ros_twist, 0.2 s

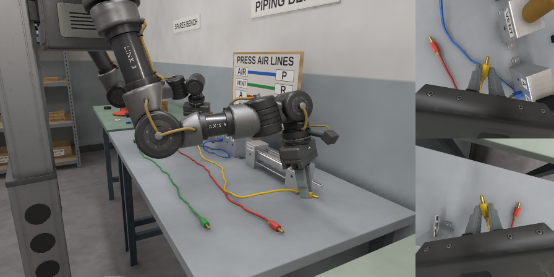R 450 -517 79, 10 -25 -96, -93 -37 0, 15. L 519 144 82, 16 21 -96, 79 -61 0, 16. Base. Camera -84 -938 394, 50 82 -28, 86 -52 1

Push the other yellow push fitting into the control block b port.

right_twist: {linear: {x: 0.039, y: 0.112, z: 0.027}, angular: {x: -0.03, y: -0.02, z: 0.72}}
right_gripper: {position: 0.000}
left_twist: {linear: {x: 0.003, y: -0.148, z: 0.019}, angular: {x: -0.01, y: -0.04, z: -0.70}}
left_gripper: {position: 0.000}
cmd_vel: {linear: {x: 0.000, y: 0.000}, angular: {z: 0.00}}
